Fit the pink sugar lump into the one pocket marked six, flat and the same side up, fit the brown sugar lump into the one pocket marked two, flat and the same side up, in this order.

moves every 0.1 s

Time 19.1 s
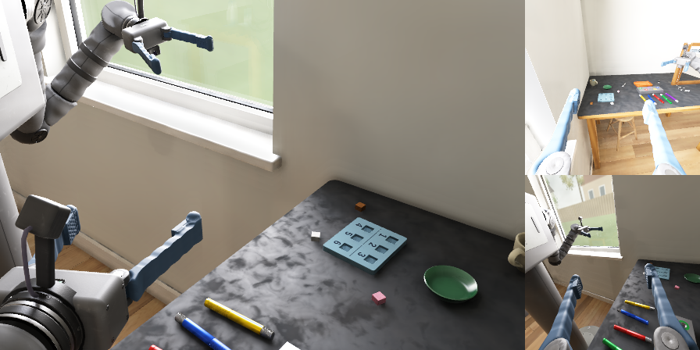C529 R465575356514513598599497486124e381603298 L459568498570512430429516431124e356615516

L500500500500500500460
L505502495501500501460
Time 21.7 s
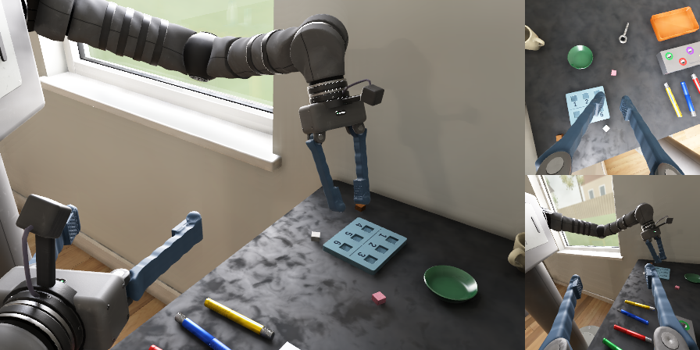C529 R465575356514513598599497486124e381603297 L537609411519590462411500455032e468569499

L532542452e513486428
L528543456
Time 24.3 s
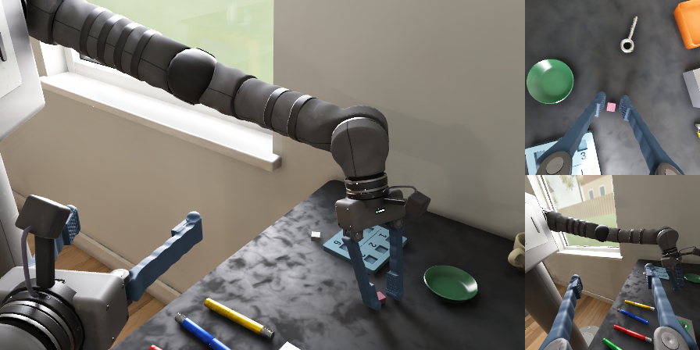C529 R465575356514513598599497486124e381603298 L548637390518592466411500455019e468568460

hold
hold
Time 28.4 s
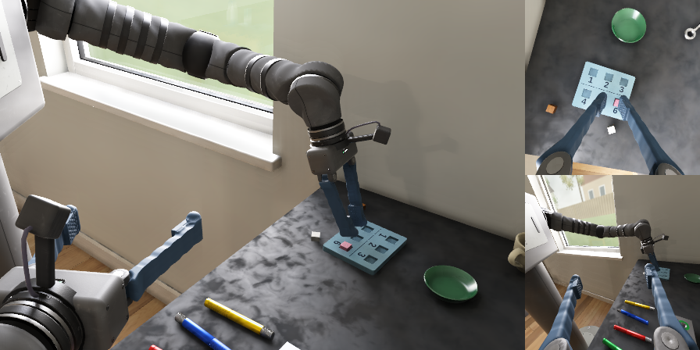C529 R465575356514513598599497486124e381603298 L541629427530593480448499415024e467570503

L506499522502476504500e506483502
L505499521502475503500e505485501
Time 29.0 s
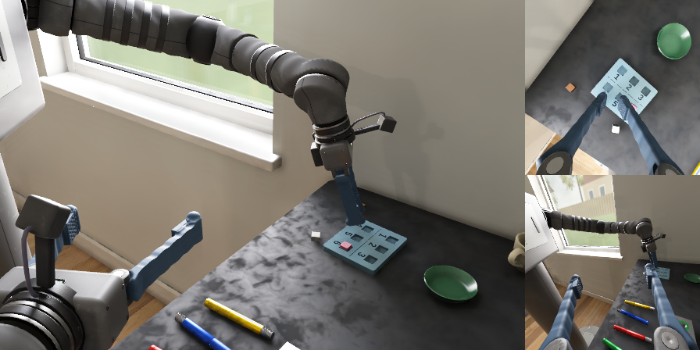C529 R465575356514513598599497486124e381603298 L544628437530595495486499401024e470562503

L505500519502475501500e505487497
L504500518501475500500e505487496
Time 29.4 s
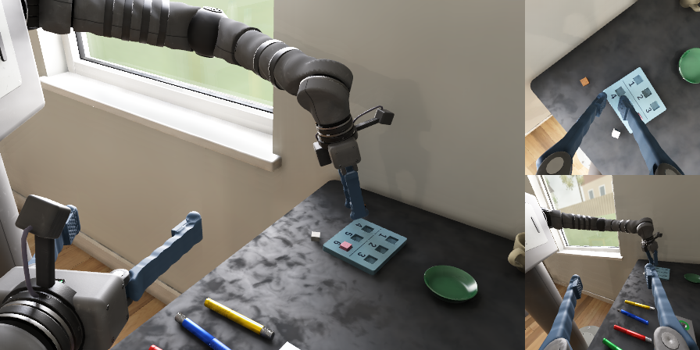C529 R465575356514513598599497486124e381603298 L545628443530595505514501401024e471557502

L505500519502476499500e505486494
L505500519502476498500e504488494
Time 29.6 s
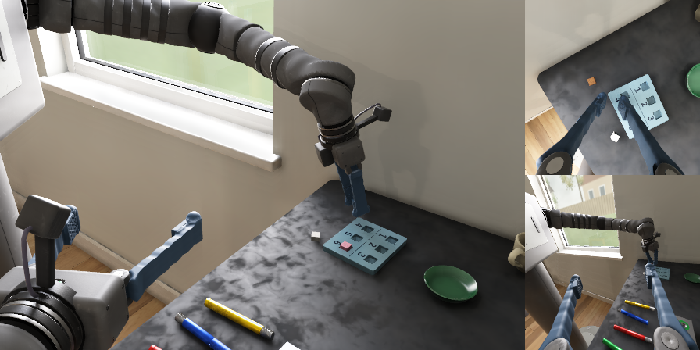C529 R465575356514513598599497486124e381603298 L546629446530595510527502404024e472555501

L505500520502476498500e504488494
L505500520502475497500e503489494
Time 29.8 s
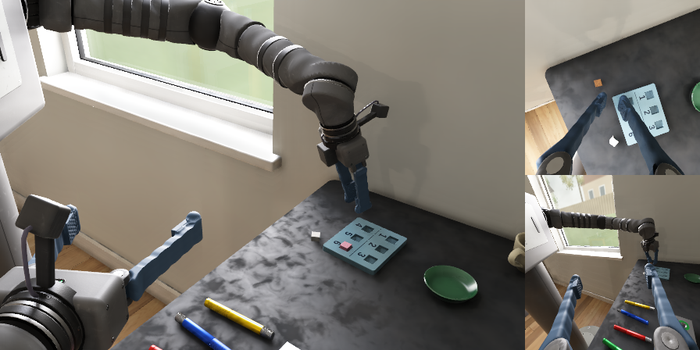C529 R465575356514513598599497486124e381603298 L547629449529595515540502408024e472553501

L505500521502475496500e503490494
L506501521502476496500e503490494
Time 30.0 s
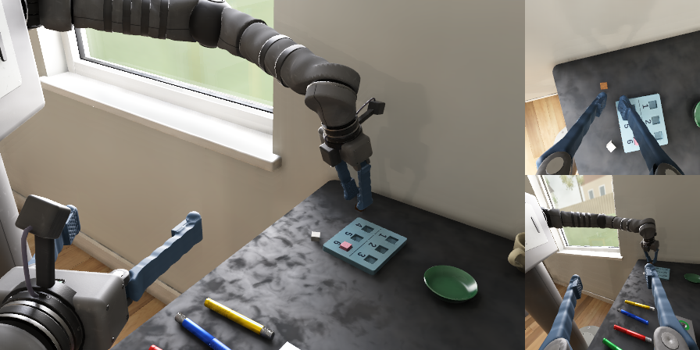C529 R465575356514513598599497486124e381603298 L548628452529594520552502415024e473552500

L506502521502478496500e502492495
L505503519501482496500
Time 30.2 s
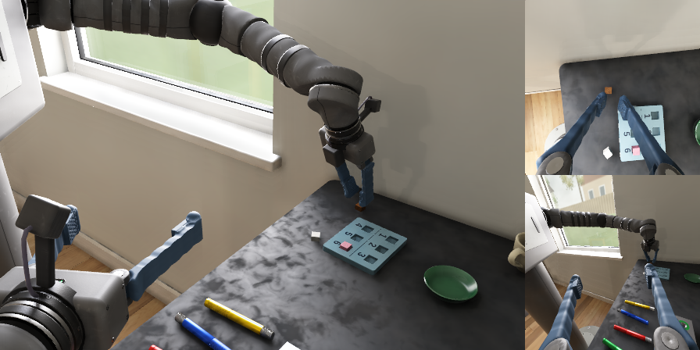C529 R465575356514513598599497486124e381603298 L549629455528593524562501422024e473550499

L505505518501486497500
L503505514501491498500
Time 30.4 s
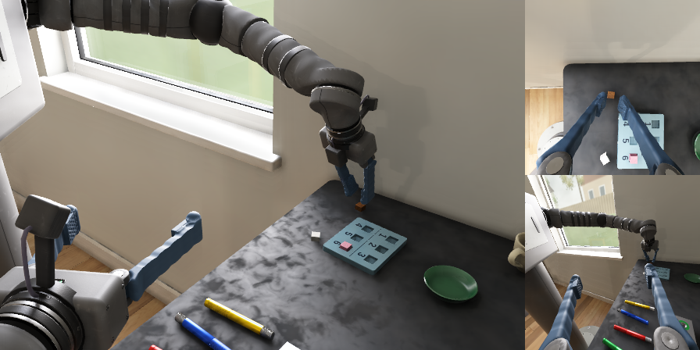C529 R465575356514513598599497486124e381603298 L549630458528592526568500427024e473550499

L502504509
hold
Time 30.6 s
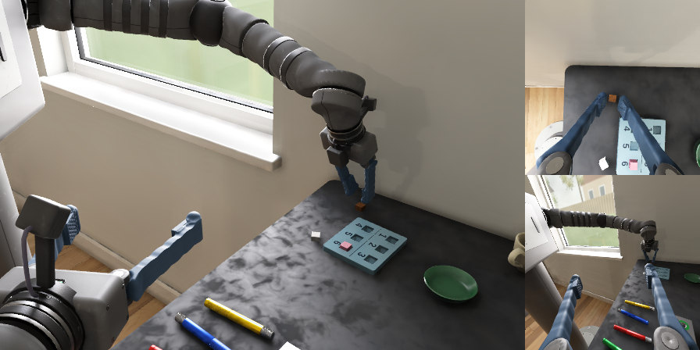C529 R465575356514513598599497486124e381603298 L550630460528592527570500428024e473550499

hold
hold
L504505503500500500508
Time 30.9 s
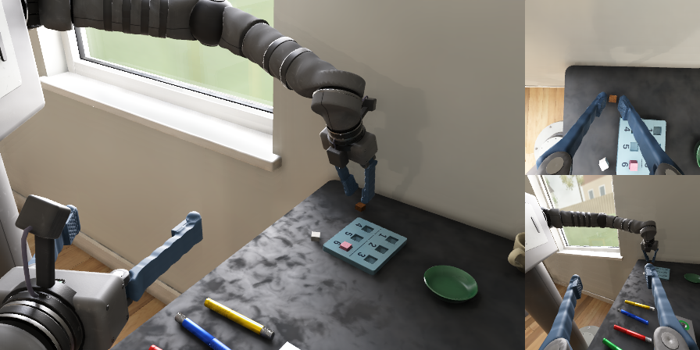C529 R465575356514513598599497486124e381603298 L550630460528592528570500428024e473551499

L508509506
L509514507500499500500
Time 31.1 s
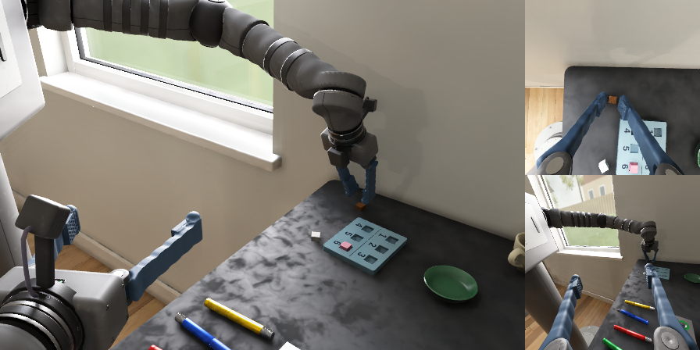C529 R465575356514513598599497486124e381603298 L550631460528592528570500428024e473551498

L508515506
L505514503
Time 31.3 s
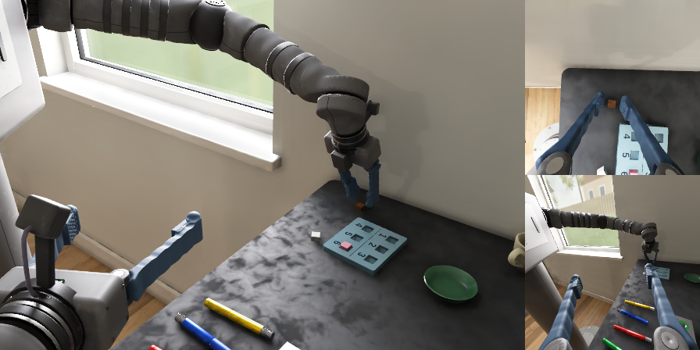C529 R465575356514513598599497486124e381603298 L552634462527592528570500429032e473553497

L503512501
L501508500
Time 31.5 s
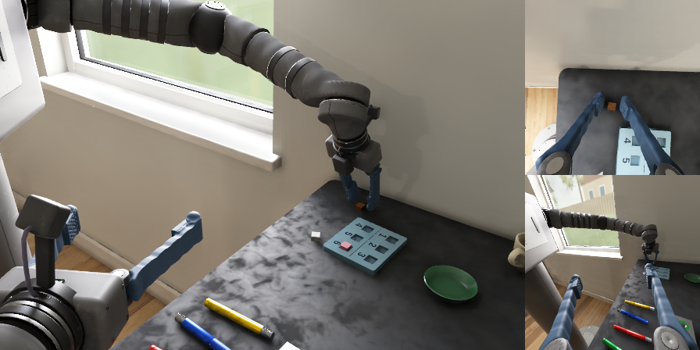C529 R465575356514513598599497486124e381603298 L553636462527592528571500429032e473554496

L500504500
hold
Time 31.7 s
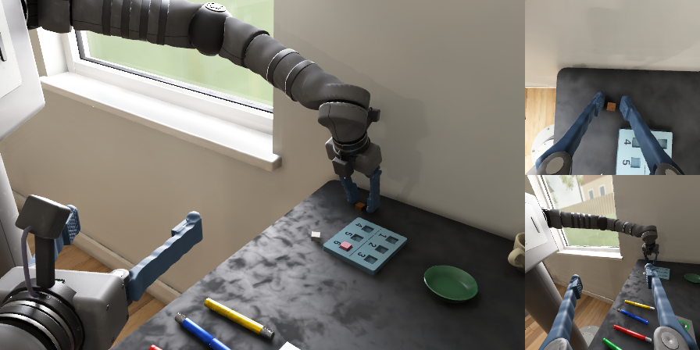C529 R465575356514513598599497486124e381603298 L553637462528592528570500429032e473555496

hold
L500500500500500500480
hold
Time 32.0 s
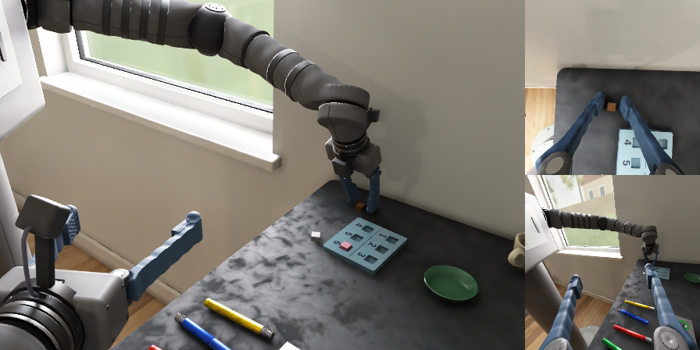C529 R465575356514513598599497486124e381603298 L553637462528592528570500429032e473555496

hold
L500500500
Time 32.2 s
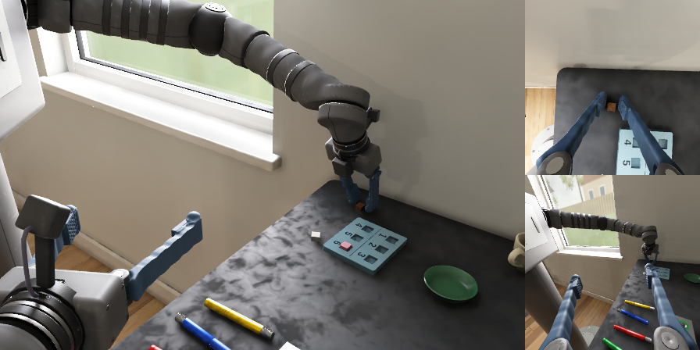C529 R465575356514513598599497486124e381603298 L553637462528592528570500429016e473555496

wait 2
L500499500
L500491500500500500496
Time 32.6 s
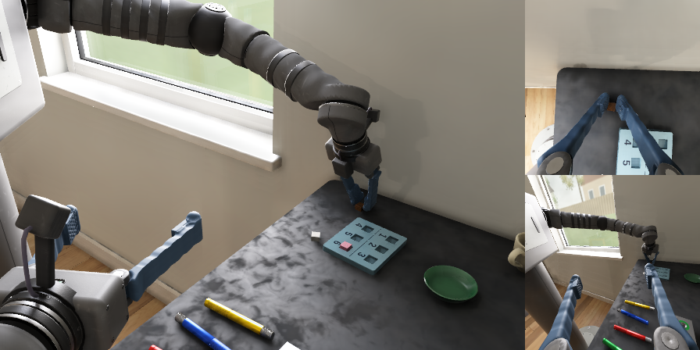C529 R465575356514513598599497486124e381603298 L553637462528592528570500429015e473555496

L500483498500501500500
L501479494499507501500
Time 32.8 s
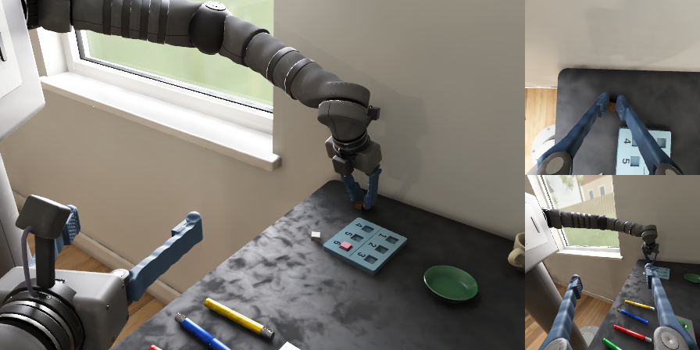C529 R465575356514513598599497486124e381603298 L553635462528592528570500429015e473554496

L501481487499513503500
L502487482498519505500
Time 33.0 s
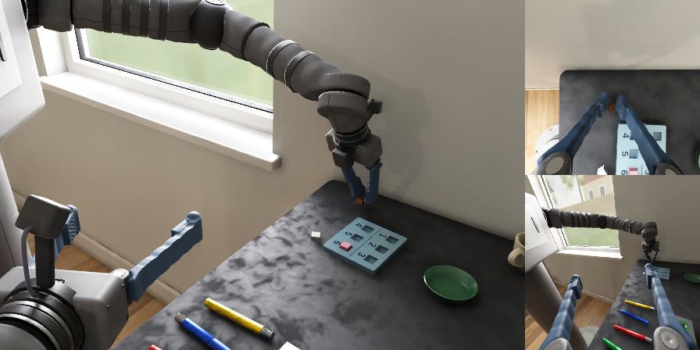C529 R465575356514513598599497486124e381603298 L553631460528592526566500425015e473552497

L502493477498523505500
L502497476498524505500
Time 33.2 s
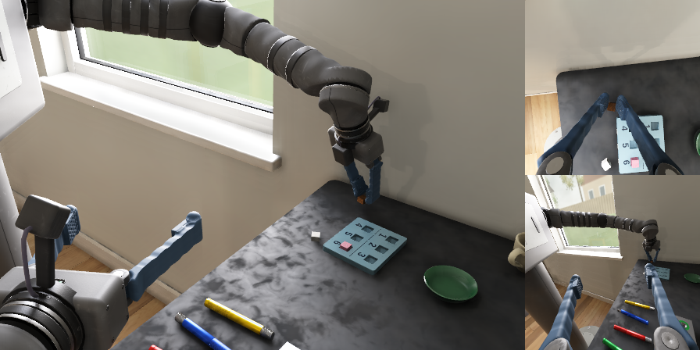C529 R465575356514513598599497486124e381603298 L553630457528593522557502418015e474550497

L502499475498525504500
L502500476498525503500
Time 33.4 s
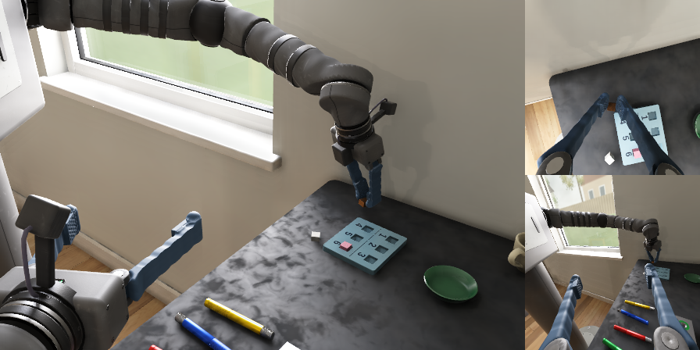C529 R465575356514513598599497486124e381603298 L553630453528594517546502411015e474550496

L502500477498526502500
L502500478498526502500
